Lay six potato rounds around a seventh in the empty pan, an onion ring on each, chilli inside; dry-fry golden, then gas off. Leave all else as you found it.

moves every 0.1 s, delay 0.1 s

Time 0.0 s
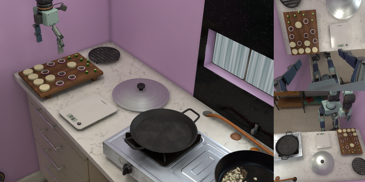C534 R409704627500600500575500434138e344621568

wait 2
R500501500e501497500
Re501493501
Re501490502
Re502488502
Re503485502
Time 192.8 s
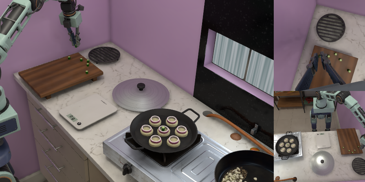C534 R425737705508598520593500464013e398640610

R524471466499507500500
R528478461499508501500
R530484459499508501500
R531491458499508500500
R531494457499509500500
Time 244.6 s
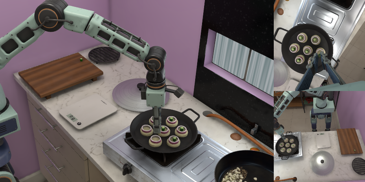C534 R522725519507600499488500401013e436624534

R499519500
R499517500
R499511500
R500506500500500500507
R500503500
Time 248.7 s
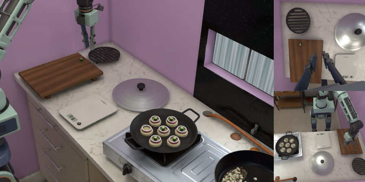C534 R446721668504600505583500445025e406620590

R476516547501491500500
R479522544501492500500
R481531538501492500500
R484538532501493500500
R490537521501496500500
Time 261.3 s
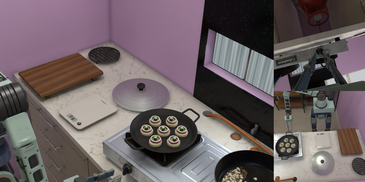C534 R483758488570525567431500572029e415657464

R513504513
R511502510
R507501507
R504500504
R502500502
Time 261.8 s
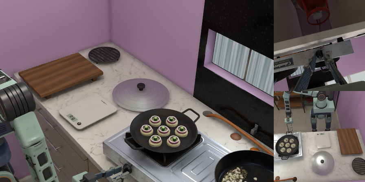C534 R488760494570525567431500572029e419659467

hold
hold
R500500500500500500480
hold
hold
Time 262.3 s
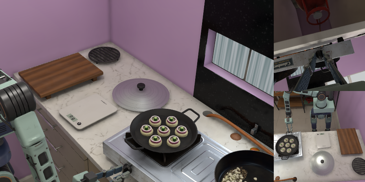C534 R489760494570525567431500572025e419659467

hold
hold
hold
R500500499500500500497
R500500499500500500504
hold
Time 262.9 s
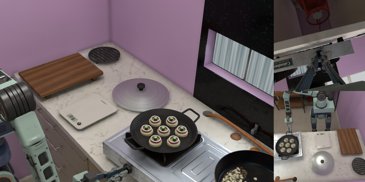C534 R489760495570525567431500572011e419659467

hold
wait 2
R500500500496500496500
R499500500490500491500
R499500500485500485500
R499500500481500482500
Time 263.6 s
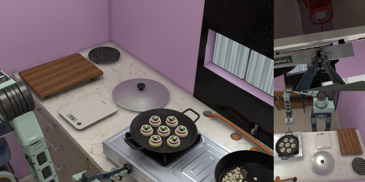C534 R489760495572525564432513572011e418659466

R499500501479500479500
R499500501476500477500e487505490
R499500501475500477500
R499500500475500476500
R499500500475500476500
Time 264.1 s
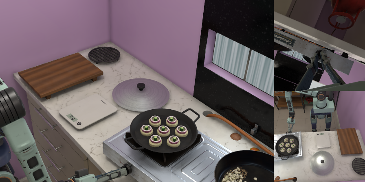C534 R488760495582518555449566554011e413661462

R499500500476500477500
R499501500476500477500
R499501500476501477500
R499501500479501480500
R499500500483501484500
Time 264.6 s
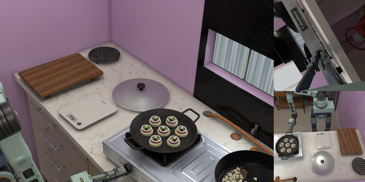C534 R488761496587505550485598516011e409671458

R499500499487501489500
R499500499492501493516
R500500499496501496500
hold
R500500501500500501500
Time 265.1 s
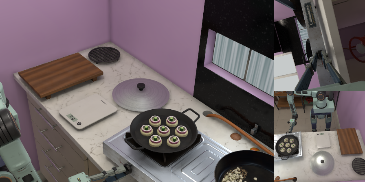C534 R488761495587499549502600499026e408676457

R499500501
R496500497
R494500494
hold
hold
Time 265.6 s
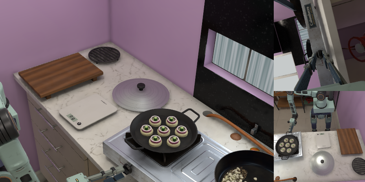C534 R486761494587500549501600499027e407675457

R500501500
hold
R500500500
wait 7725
R503500503
R506500506500500500481
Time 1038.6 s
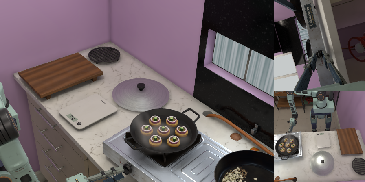C534 R486761494587500549501600499027e407675457

hold
hold
hold
hold
hold
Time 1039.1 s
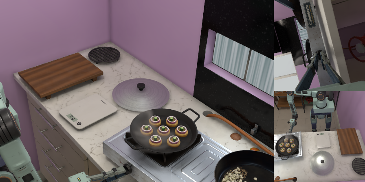C534 R488761496587500549501600499011e408675457

R500500500500500500497
R500499500504500504497
R500499500509500508497
R500499500513500512504
R500499500517500516500
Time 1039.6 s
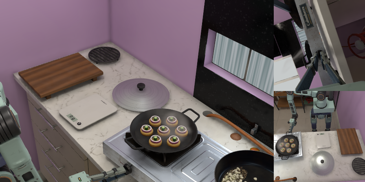C534 R488761496587503549492599508011e408674457

R500499500520500518500
R500499500521499520500
R501499500522499521500
R501499500522500520500
R501499500523500520500
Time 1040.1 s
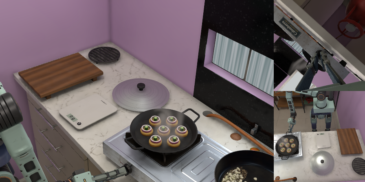C534 R488760495584516552458580543011e411664460

R501499500523500521500
R501499500523500521500
R501499500523500521500
R501499500523500520500
R501500500522500520500
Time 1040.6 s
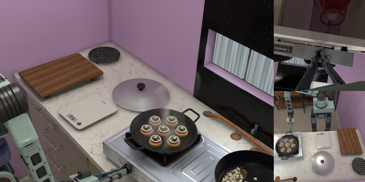C534 R488760495576524561435534568011e415658464

R501500500520500518500
R501500500516500514500
R501500500512500510500
R500500500507501506500
R500500500505501504500
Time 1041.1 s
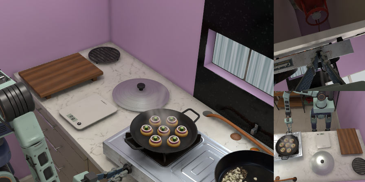C534 R489760494569525568430497572012e418659466

R500500500503501503504
hold
hold
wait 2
R500500500502500502514
hold
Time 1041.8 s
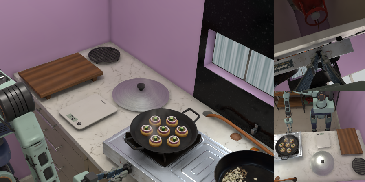C534 R489760494569525568431495572012e418659466

hold
hold
R498500498500501500514
R495500495
R489497489500500499500
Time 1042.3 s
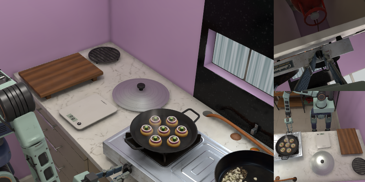C534 R488760494569525568431493572032e418659466

R483494483499499498500
R478487479498500498500
R474477476498500498500
R476471478498500498500
R483472484498499498500
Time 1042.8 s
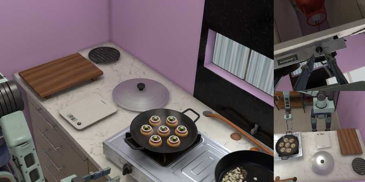C534 R478754485570525567431496573040e411654463

R489476489498499498500
R494484495
R497490497
hold
hold
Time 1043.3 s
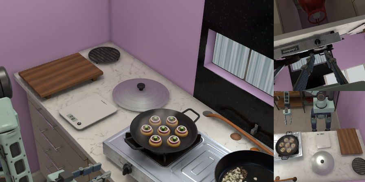C534 R472742479570525567431500572040e406645465

hold
hold
hold
hold
hold
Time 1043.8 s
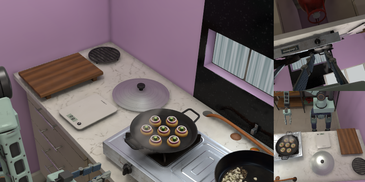C534 R472742479570525567431500572040e406645465

hold
hold
hold
hold
hold
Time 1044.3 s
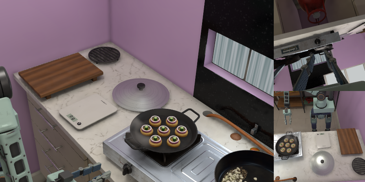C534 R472742479570525567431500572040e406645465

done
